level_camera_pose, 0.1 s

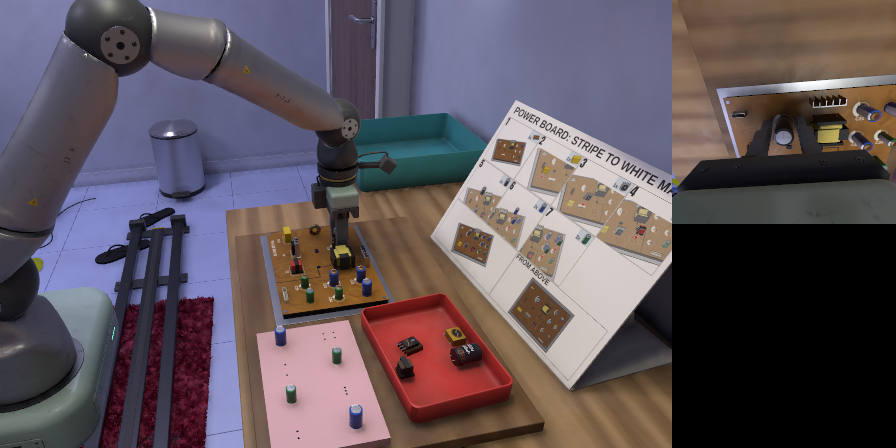R -2 515 851, 0 100 0, 22 0 -98, 35. Base. Camera 561, -1 49 87, 100 1 0
R500629463500600500522500402035 B500500500

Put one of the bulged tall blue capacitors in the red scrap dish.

R500628463500600500522500402035
